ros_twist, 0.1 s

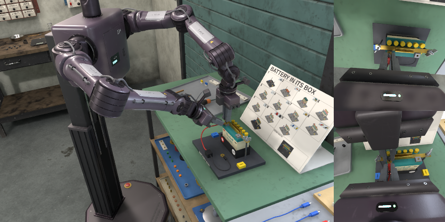R 562 -11 138, 62 48 -62, 61 -79 0, 8. L 588 8 150, 0 0 -100, 61 -79 0, 9. Base. Camera 710 -993 814, -31 79 -52, 95 31 -8

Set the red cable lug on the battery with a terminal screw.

right_twist: {linear: {x: 0.000, y: 0.000, z: 0.000}, angular: {x: 0.00, y: 0.00, z: 0.00}}
right_gripper: {position: 0.000}
left_twist: {linear: {x: -0.004, y: -0.002, z: -0.019}, angular: {x: 0.00, y: 0.00, z: 0.00}}
left_gripper: {position: 0.000}
cmd_vel: {linear: {x: 0.000, y: 0.000}, angular: {z: 0.00}}
